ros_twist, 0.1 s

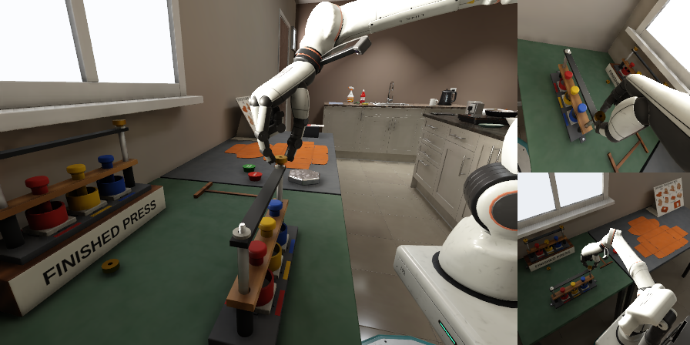R 485 -75 198, -3 5 -100, 88 48 0, 11, tips 22 45 176, 22 91 177, 9 64 89, -14 61 80, -31 59 72. Base. Camera 509 453 337, 4 -94 -33, -100 -4 0

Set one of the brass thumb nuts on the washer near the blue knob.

twist: {linear: {x: -0.004, y: 0.003, z: -0.004}, angular: {x: -0.10, y: -0.05, z: 0.00}}
gripper: {position: 0.000}
thumb: {thumb_x: 0.000, thumb_y: 0.000, thumb_z: 0.000}
index: {index_x: 0.000, index_y: 0.000, index_z: 0.000}
middle: {middle_x: 0.000, middle_y: 0.000, middle_z: 0.000}
ring: {ring_x: 0.000, ring_y: 0.000, ring_z: 0.000}
little: {little_x: 0.000, little_y: 0.000, little_z: 0.000}
cmd_vel: {linear: {x: 0.000, y: 0.000}, angular: {z: 0.00}}
